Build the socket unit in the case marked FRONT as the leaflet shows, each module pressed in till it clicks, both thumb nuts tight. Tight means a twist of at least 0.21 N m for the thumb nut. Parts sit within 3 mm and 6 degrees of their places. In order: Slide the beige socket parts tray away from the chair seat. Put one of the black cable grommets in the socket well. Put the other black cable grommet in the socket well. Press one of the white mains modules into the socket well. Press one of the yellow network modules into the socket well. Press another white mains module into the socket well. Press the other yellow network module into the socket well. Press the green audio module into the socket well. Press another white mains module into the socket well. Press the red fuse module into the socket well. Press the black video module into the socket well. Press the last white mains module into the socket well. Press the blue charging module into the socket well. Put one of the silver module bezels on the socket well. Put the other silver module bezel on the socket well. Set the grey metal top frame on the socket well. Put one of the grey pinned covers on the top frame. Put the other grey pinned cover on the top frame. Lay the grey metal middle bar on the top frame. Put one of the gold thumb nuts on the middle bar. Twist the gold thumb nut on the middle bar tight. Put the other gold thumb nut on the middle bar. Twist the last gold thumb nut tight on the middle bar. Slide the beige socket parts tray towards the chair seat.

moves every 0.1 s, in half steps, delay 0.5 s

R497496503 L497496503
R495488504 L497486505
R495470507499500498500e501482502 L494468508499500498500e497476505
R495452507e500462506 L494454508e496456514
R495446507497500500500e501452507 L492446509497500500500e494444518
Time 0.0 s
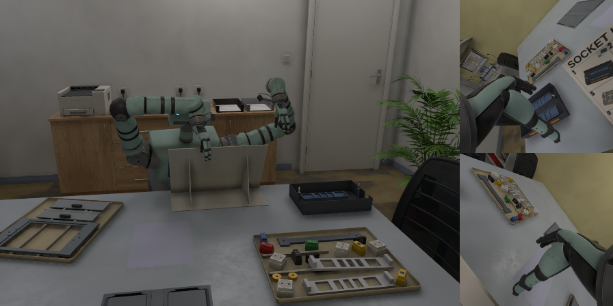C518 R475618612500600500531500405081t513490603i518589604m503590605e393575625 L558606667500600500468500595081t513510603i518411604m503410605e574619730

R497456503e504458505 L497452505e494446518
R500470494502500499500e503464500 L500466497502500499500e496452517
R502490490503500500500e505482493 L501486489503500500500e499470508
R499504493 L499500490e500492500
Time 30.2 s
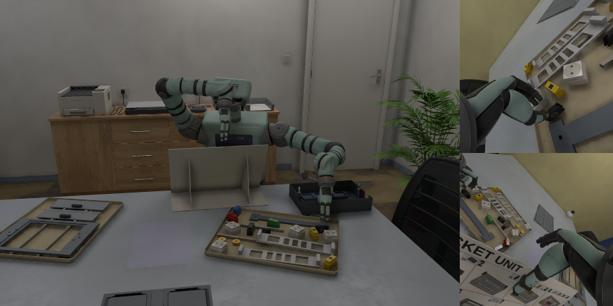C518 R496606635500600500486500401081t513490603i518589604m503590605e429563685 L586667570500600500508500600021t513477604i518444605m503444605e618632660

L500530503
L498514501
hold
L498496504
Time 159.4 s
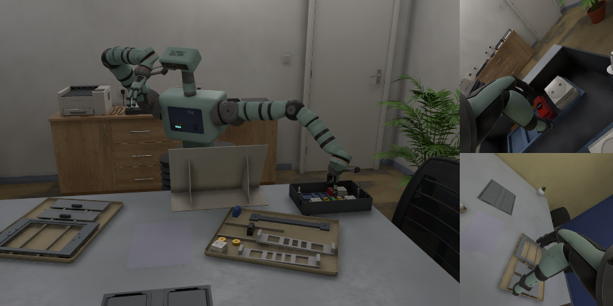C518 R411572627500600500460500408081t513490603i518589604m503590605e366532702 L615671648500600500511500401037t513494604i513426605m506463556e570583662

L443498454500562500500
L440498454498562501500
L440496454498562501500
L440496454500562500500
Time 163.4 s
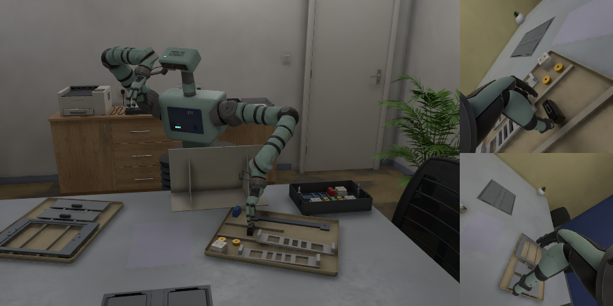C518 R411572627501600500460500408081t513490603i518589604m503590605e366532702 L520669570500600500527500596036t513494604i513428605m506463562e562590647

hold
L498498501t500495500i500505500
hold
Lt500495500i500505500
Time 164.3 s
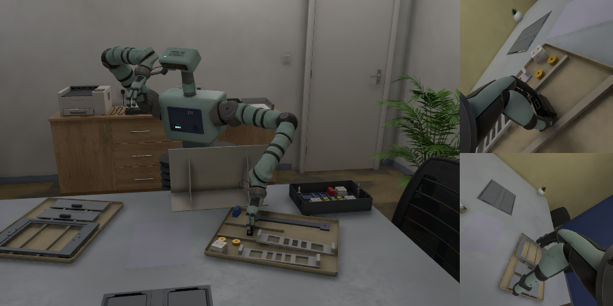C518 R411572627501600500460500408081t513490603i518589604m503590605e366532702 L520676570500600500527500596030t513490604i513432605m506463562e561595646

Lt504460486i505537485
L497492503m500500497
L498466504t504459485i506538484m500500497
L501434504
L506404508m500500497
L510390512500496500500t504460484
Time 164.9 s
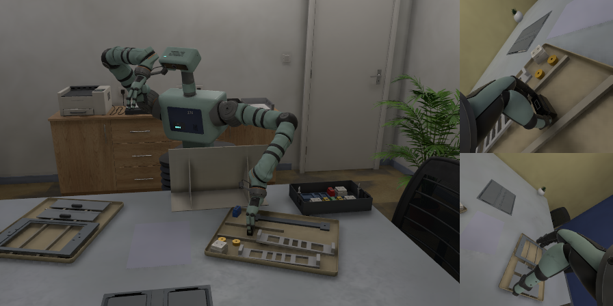C518 R411572627501600500460500408081t513490603i518589604m503590605e366532702 L520676570500600500527500596025t513487604i512436605m506463561e561595646

L521416524500476500500
L533452535500454500500m500500498
L542478540500442500500
L549490545502440499500
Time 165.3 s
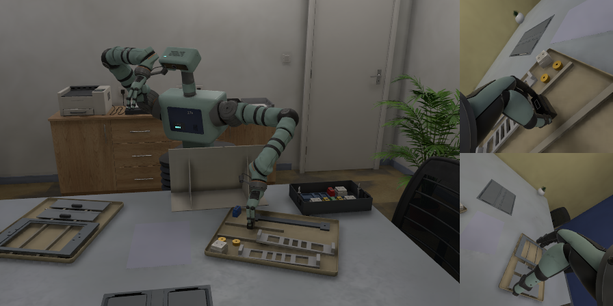C518 R411572627500600500460500408081t513490603i518589604m503590605e366532702 L520667570500600500527500596024t513487605i513436605m506463557e562590647

L552496548502438499500i506539483m500499498
L552496548500438500500
L553498550500438500500
L551498551502438499500
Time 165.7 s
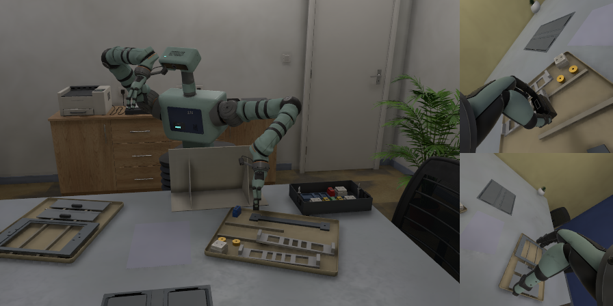C518 R411572627501600500460500408081t513490603i518589604m503590605e366532702 L526652575500600499504501600024t513486605i513436605m506463555e565579655

L553498552502436499500
L553498550502438499500
L553496550502438499500
L553498550502438499500
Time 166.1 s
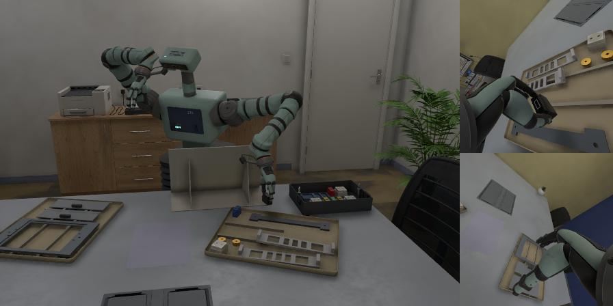C518 R411572627501600500460500408081t513490603i518589604m503590605e366532702 L537652585499600499458500591025t513486605i512436605m506462553e567574660

L554498551502436499500
L554498551503436500500
L553498550503438500500
L553496550502438499500
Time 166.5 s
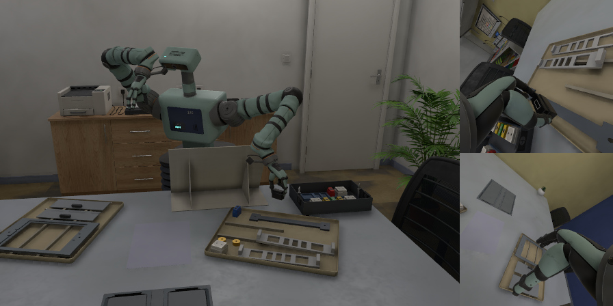C518 R411572627501600500460500408081t513490603i518589604m503590605e366532702 L549652595500600499422500562025t513486605i512436605m506462553e568571664

L553496550502438499500
L551498551502438499500t502460484
L553498552502438499500
L553496550502438499500e505502509
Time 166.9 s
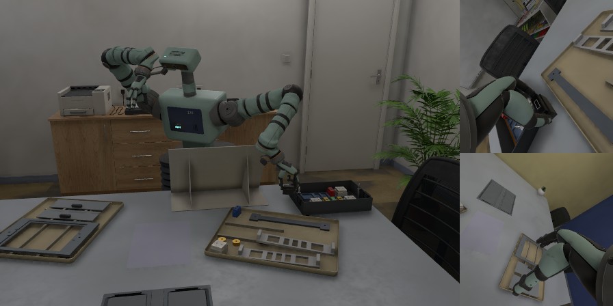C518 R411572627501600500460500408081t513490603i518589604m503590605e366532702 L561652606499600499402499519025t513486605i512436605m506462553e568568666

L553496550500438500500
L552496548500438500500
L551496551502438499500
L550496549502440499500
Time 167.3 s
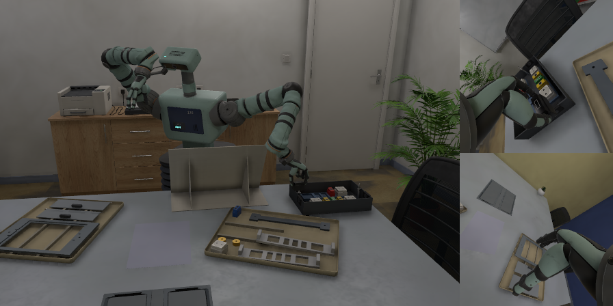C518 R411572627501600500460500408081t513490603i518589604m503590605e366532702 L572652616500600500404500473025t513486605i512436605m506462553e568566668

L552496548500440500500
L553496550500438500500
L553496550500438500500
L550498547500440500500
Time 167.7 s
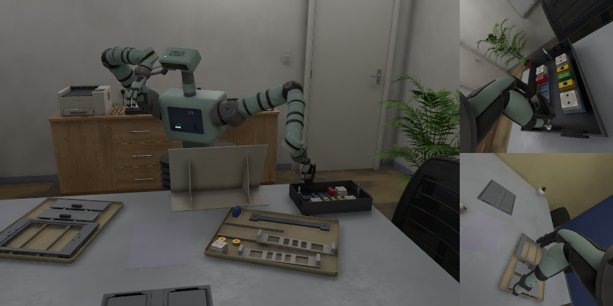C518 R411572627501600500460500408081t513490603i518589604m503590605e366532702 L584652627500600500427499431025t511486604i512436605m506462553e569565671

L545500543502440499500t506461484
L538508538502442499500
L529538531500462500500
L521566522500484500500
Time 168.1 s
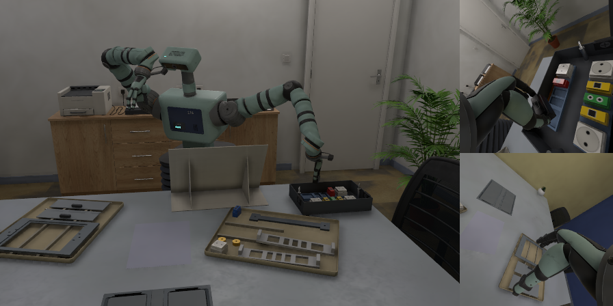C518 R411572627501600500460500408081t513490603i518589604m503590605e366532702 L596652637500600500467500406025t510486604i512436605m506462553e569565672

L510564512
L502548506
L500532503
L498522504
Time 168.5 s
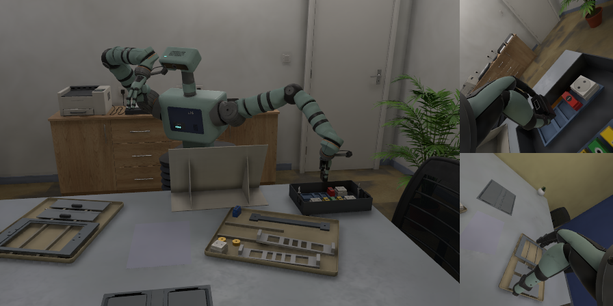C518 R411572627501600500460500408081t513490603i518589604m503590605e366532702 L605654645500600500510500400025t511486604i512436605m506462553e570568670

L498510504
hold
L498496501499500498500
hold
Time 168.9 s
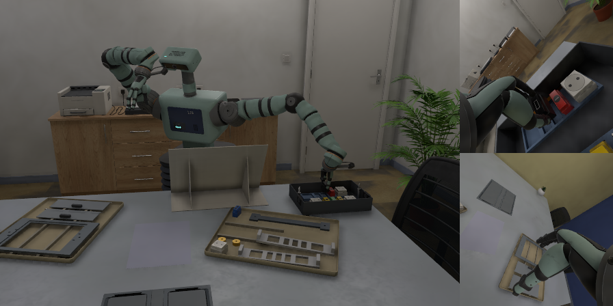C518 R411572627501600500460500408081t513490603i518589604m503590605e366533702 L608668647499600501514501401025t511486604i512436605m506462553e570577664

hold
L500500503499500508500
L501502502499498514500
L504502502499498517500
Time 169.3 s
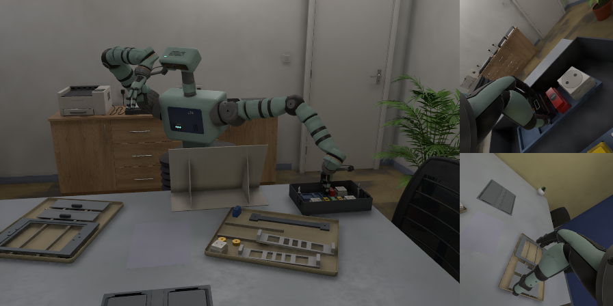C518 R411572627501600500460500408081t513490603i518589604m503590605e366532702 L608670647500600500513500401025t511486604i512436605m506462553e570579663

L501502502496500517500
L501504502498500513500t506460485
L501502502499500508500
L500502503498500504500
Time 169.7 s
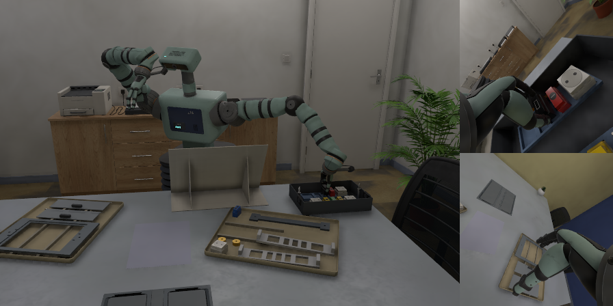C518 R411572627501600500460500408081t513490603i518589604m503590605e366532702 L608671647496600500514500401025t511486604i512436605m506462553e570579663

L502500506
L504500505
hold
L498498501502500490500
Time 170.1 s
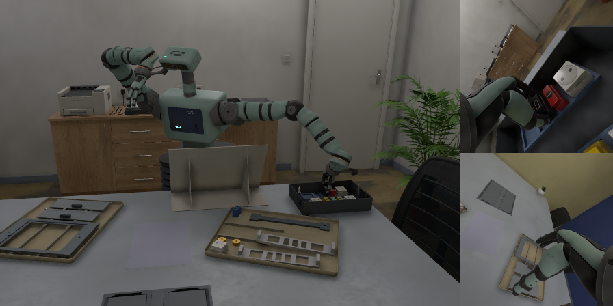C518 R411572627501600500460500408081t513490603i518589604m503590605e366532702 L608672647485599499514501401025t512486604i512436605m506462553e571584661

L493500501503500482500
L490502501502500480500
L490506498503500482500
L494510500501500489500
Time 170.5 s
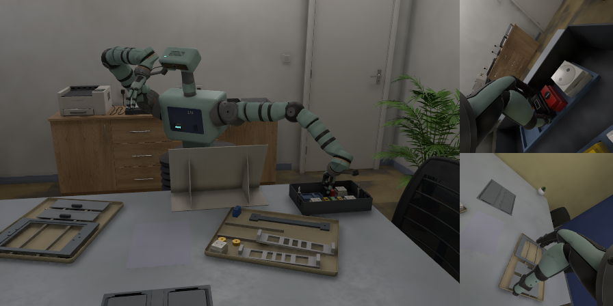C518 R411572627501600500460500408081t513490603i518589604m503590605e366532702 L609673647484599498514500401025t512486604i512436605m506462553e571586661

L497514500
L498518501500500500500
L500518500
L500516500
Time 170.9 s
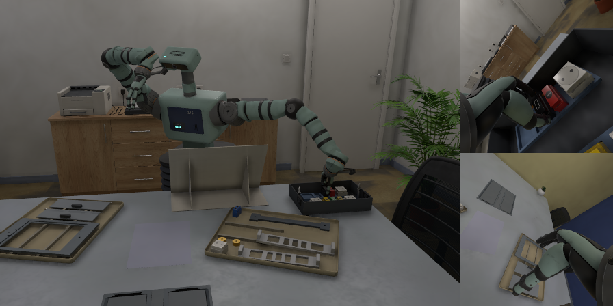C518 R411572627501600500460500408081t513490603i518589604m503590605e366532702 L608673647496600500514500401025t512486604i512436605m506462553e570583662

L500510500
L500502500
L500492500
L500492500
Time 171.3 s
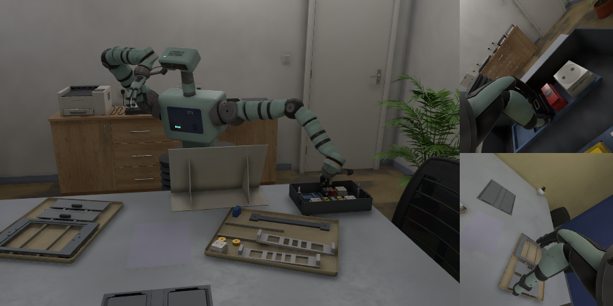C518 R410572627501600500460500408081t513490603i518589604m503590605e367532702 L607675647500600500514500401025t512486604i512436605m506462553e570583661

hold
hold
hold
Lt503469491i505531490
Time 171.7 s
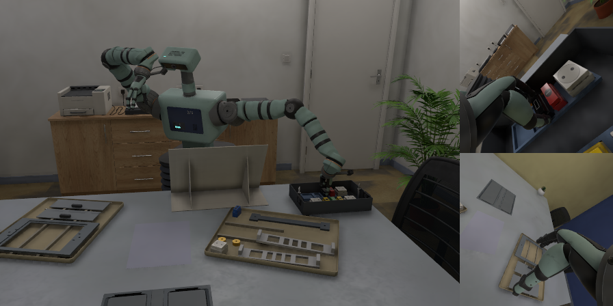C518 R411572627501600500460500408081t513490603i518589604m503590605e367533702 L607675647499600500514500401025t512486604i512436605m506462553e570583661

L500492500t500489498i501511498
L501492502t499501500i498500500
Lt499502500i496499500
Li498499500
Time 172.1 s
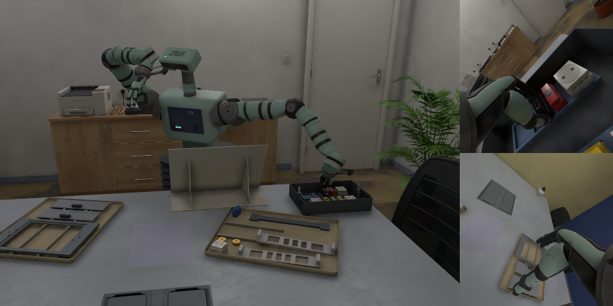C518 R411572627501600500460500408081t513490603i518589604m503590605e366533702 L607675647499600500514500401025t512486604i512435605m506462553e570582662

Lt500502500i499499500
Lt501506499i499496499m500500501
L498490501t500508499i499492499m500501505
L498464501t500505500i500493500m500502506
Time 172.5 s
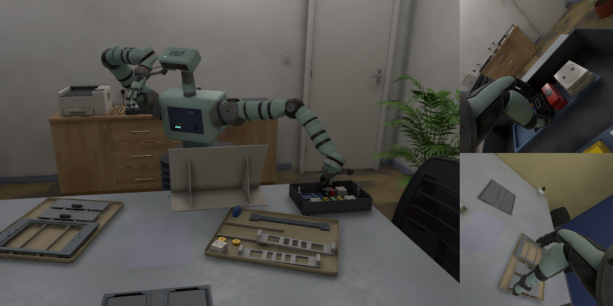C518 R411572627501600500460500408081t513490603i518589604m503590605e366532702 L607674647499600500515500401027t512487604i513433605m506462553e570582662

L496436501500498500500i500498500m500501506
L482416489500492500500t501500501i501502501m500500505
L465414472500482500500t501499500i501503500
L440442448500464500500m500500503
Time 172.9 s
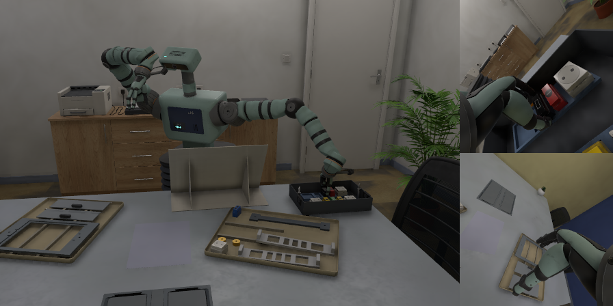C518 R411572627501600500460500408081t513490603i518589604m503590605e366532702 L607674647499600500514500401032t512491604i512430605m506462553e570582662

L421476428501450502500t500499500
L410494416501444502500
L409498415501444502500
L406498417500444503500
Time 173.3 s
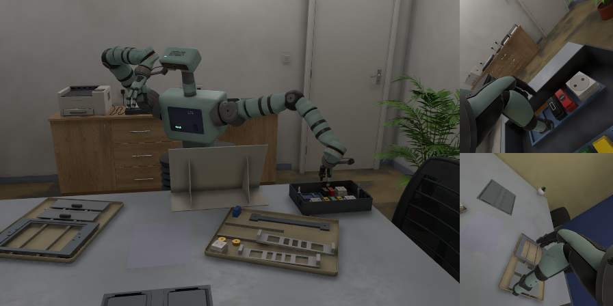C518 R411572627500600500460500408081t513490603i518589604m503590605e366532702 L605660645500600500519500402037t512495604i512427605m506464560e570574666

L406498417498442501500
L406496417498442501500e487520469
L406498417498444501500e484518466
L404498416498444501500
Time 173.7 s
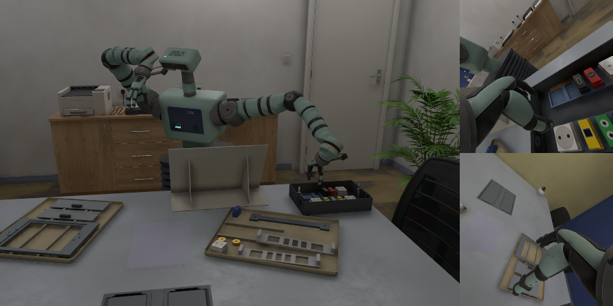C518 R411572627500600500460500408081t513490603i518589604m503590605e366533702 L588655629500600500552500415035t513494604i513428605m506464562e569574664

L407498416498442501500
L407496416498442501500
L406496417498444501500
L406496417498444501500
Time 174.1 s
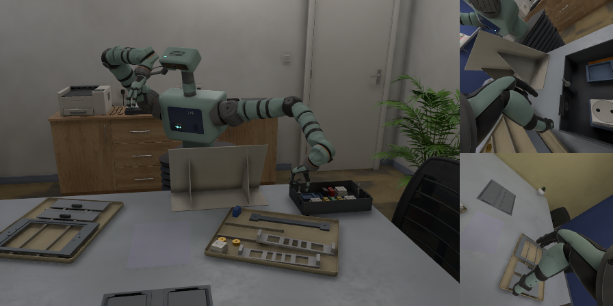C518 R411572627500600500460500408081t513490603i518589604m503590605e366532702 L568655610500600500583500444035t513493604i513428605m506464562e567579658

L406496417498442501500
L407496416498442501500
L407496416497442500500
L406498417497444500500e458510457
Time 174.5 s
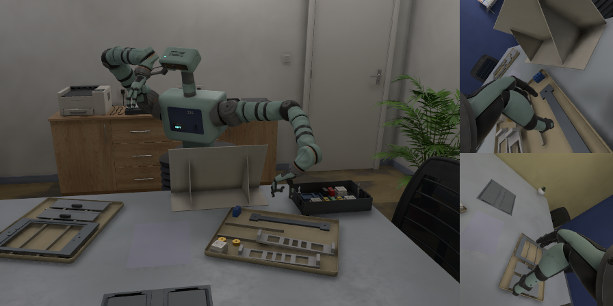C518 R411572627500600500460500408081t513490603i518589604m503590605e366532702 L548655592500600501599500483035t513493604i513428605m506464562e564582652

L404496416496444501500
L404496416497442500500
L406498417497442500500
L406498417497442500500
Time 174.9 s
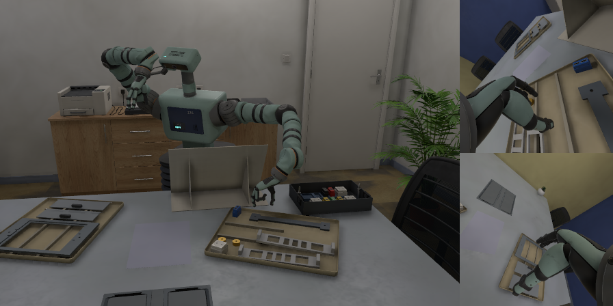C518 R411572627500600500460500408081t513490603i518589604m503590605e366532702 L528655573500600502597499525035t513493604i513428605m506464562e559586645

L411498423497444500500
L431506441497460500500
L455514462496476498500
L477512483496488498500
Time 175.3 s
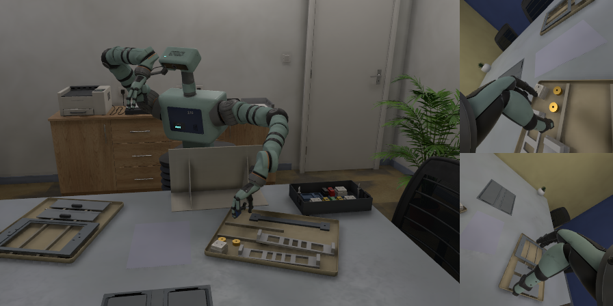C518 R411572627500600500460500408081t513490603i518589604m503590605e366532702 L508655555500600502578499563035t513493604i513428605m506464562e549588635

hold
hold
hold
hold
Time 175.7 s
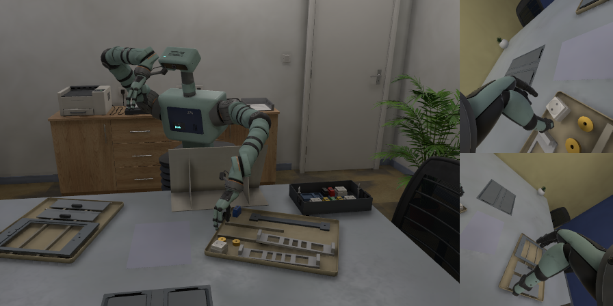C518 R411572627501600500460500408081t513490603i518589604m503590605e366532702 L492657540500600502553499585035t513493604i513428605m506464562e530589625

hold
hold
L497496505
hold
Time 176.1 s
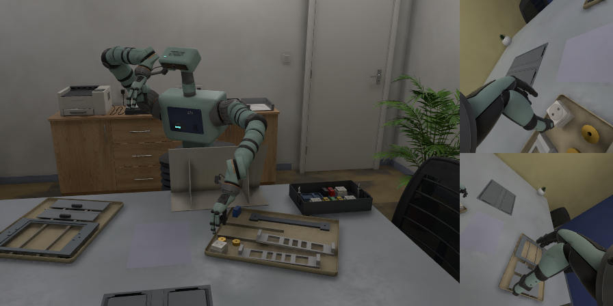C518 R411572627500600500460500408081t513490603i518589604m503590605e367532702 L491658538500600500550500587035t513493604i513428605m506464562e526591623

L498496504
hold
hold
L500522500t500497500i500504500
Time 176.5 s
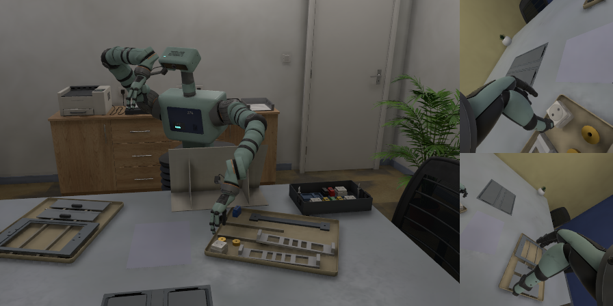C518 R411572627501600500460500408081t513490603i518589604m503590605e366532702 L490658538500600500550500587035t513493604i513428605m506464562e526591623

L502548499500498500500t501484499i501517499m500500498
L500552500t500496500i500505500m499500500
L498542501t500501500i500498500
L500536503m500500501
L501528504
L498514504
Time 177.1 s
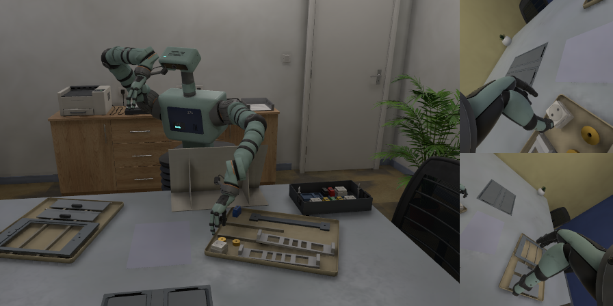C518 R411572627501600500460500408081t513490603i518589604m503590605e366532702 L490660538500600500550500587035t513493604i513428605m506464562e525592623

L498502504
hold
hold
hold
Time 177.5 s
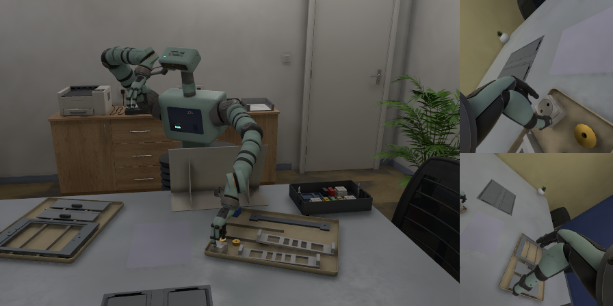C518 R411572627501600500460500408081t513490603i518589604m503590605e366532702 L490671537500600501549499587029t513489604i513432605m505464562e522601622

hold
L500492506
hold
hold
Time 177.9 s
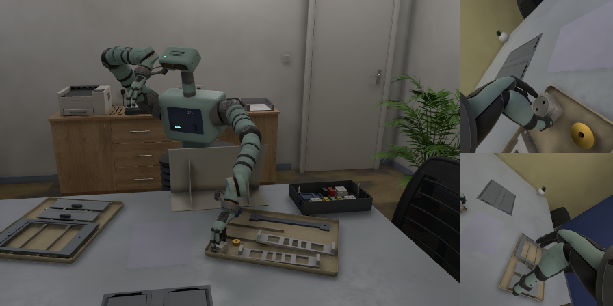C518 R411572627501600500460500408081t513490603i518589604m503590605e366532702 L490674537500600500549500587031t513491604i513431605m505464562e521603622

hold
Lt500494500i500505500
L498498504
Lt500494500i500505500
Lt500495500i500505500
Lt500501500i500505500
L500494506t500494499i500507499
Lt502478495i502521495m500500498
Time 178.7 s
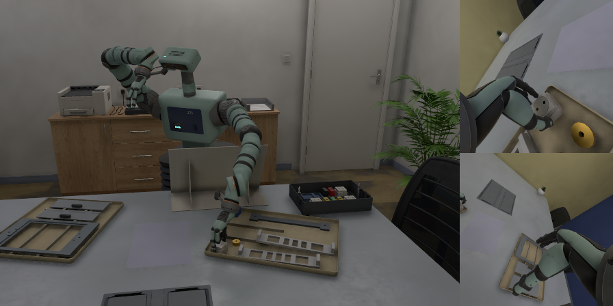C518 R411572627501600500460500408081t513490603i518589604m503590605e367532702 L490674537500600500549500587030t513490604i513431605m505464562e521602622

Lt503463487i504532487m500500497
Lt504461484i505535484
L498490504t504461484i505537483m500500497
L498464504m500500497
L500432506t506462484
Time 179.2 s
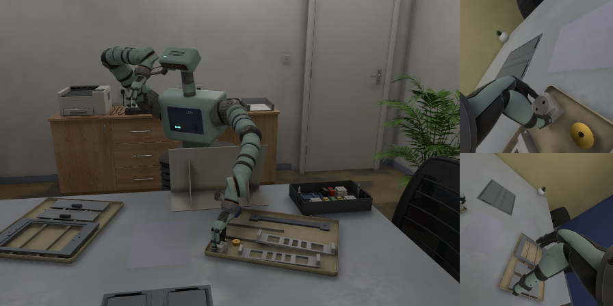C518 R411572627501600500460500408081t513490603i518589604m503590605e367532702 L490674537500600500549500587024t513487605i513437605m505464562e521602622

L503404510t506461483i505537483m500500497
L510392518500504500500
L532414541501522502500
L555448564501544502500m500500498
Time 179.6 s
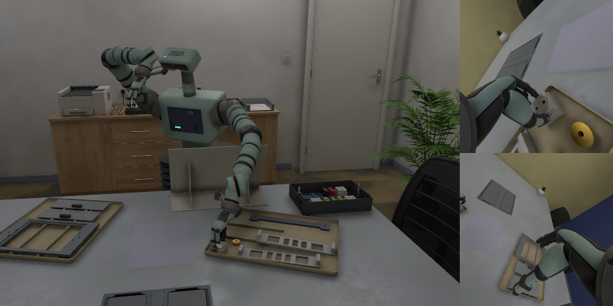C518 R411572627500600500460500408081t513490603i518589604m503590605e366532702 L490674537500600500549500587020t512483604i515438605m505464559e521602622

L569474581500556500500
L578488588500560500500
L581494591501560502500m500499499
L581496594503562500500
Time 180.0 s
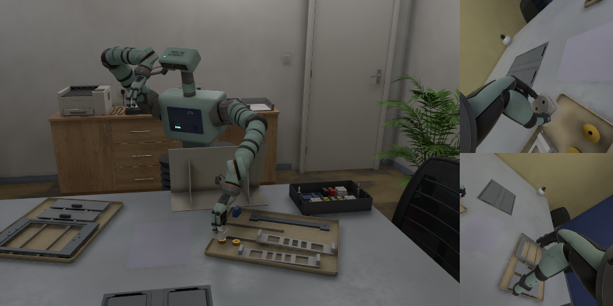C518 R411572627501600500460500408081t513490603i518589604m503590605e366532702 L492656538500600500550500587020t513483604i513438605m505464556e528589624

L579496593503562500500
L579496593503560500500
L581496594503560500500
L581496594503562500500
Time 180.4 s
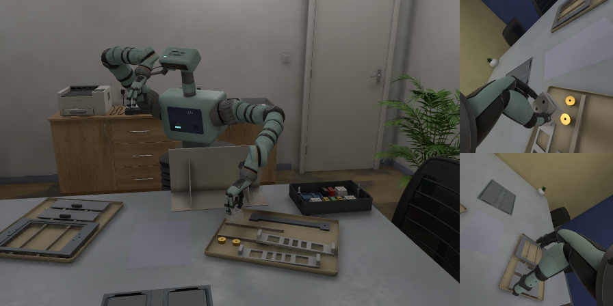C518 R411572627500600500460500408081t513490603i518589604m503590605e367532702 L506649554501600499578500562020t513483604i512438605m505464554e547585634

L582496593503562500500
L581498591503560500500
L579498593503560500500
L581496594503562500500
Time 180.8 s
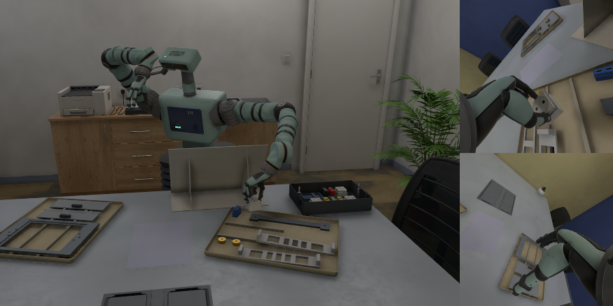C518 R411572627501600500460500408081t513490603i518589604m503590605e366532702 L524649574501600499598500522021t513483604i512438605m505463553e559583645

L579496593503562500500
L579498593502560499500
L582498593502560499500t503461483m500499499
L582496593502562499500
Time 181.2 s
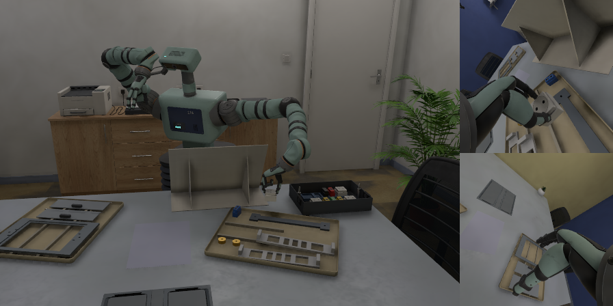C518 R411572627501600500460500408081t513490603i518589604m503590605e366532702 L542649593500600499597500477021t513483605i512438605m505463553e564579653

L581496594502562499500
L579498593502560499500e508478540
L574500587502560499500e508480540
L566508578502558499500
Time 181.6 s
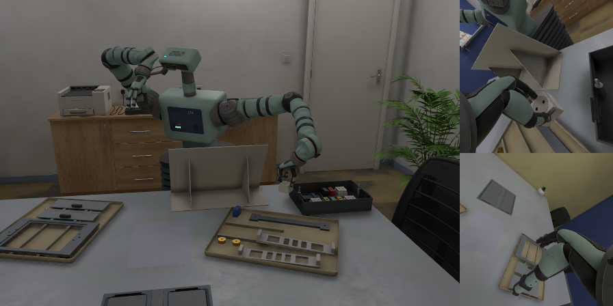C518 R411572627501600500460500408081t513490603i518589604m503590605e366532702 L559649613500600499577499436021t513483605i512438605m505463553e568574661

L548538556502538499500
L526568533502516499500
L512566514
L504548505
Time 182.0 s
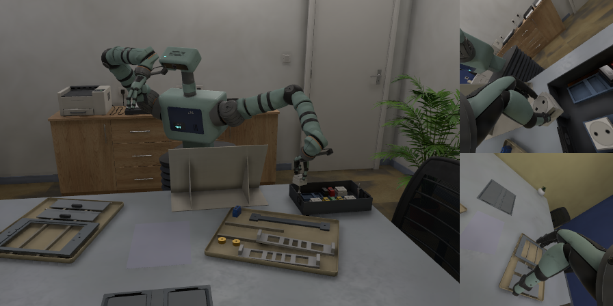C518 R411572627501600500460500408081t513490603i518589604m503590605e366533702 L577649632500600499541499409021t513483604i512438605m505462552e570568671

L498532504
L500520506
L498508504
L500500503
